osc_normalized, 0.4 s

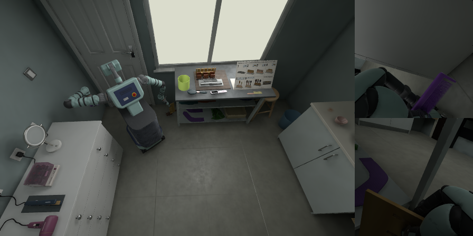R 112 -524 241, -10 -42 -90, -98 18 3, 0, tips 12 34 104, 17 46 105, 3 47 105. L 412 350 634, 6 -24 -97, 91 -38 15, 0, tips 13 -31 104, 18 -41 105, 3 -42 105. Base. Camera -1147 208 1996, 47 -32 -82, -61 -80 -4

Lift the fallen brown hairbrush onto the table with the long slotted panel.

[-0.001, -0.002, -0.026, 0.000, 0.000, 0.000, 1.00, 0.000, 0.000, 0.000, 0.000, 0.000, 0.000, 0.000, 0.000, 0.000, 0.000, 0.000, 0.000, 0.000, 0.000, 0.000, 1.00, 0.000, 0.000, 0.000, 0.000, 0.000, 0.000, 0.000, 0.000, 0.000, 0.000, 0.000, 0.000]
